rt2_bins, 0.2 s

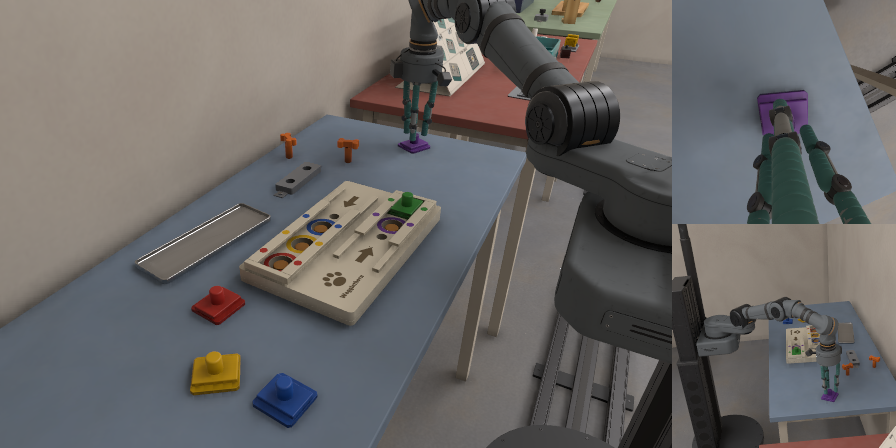R 571 -420 44, 1 -1 -100, 18 -98 2, 37. Base. Camera 161 763 555, 40 -74 -54, -88 -47 0

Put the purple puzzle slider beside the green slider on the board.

0 128 128 120 128 128 128 182 128 128 128
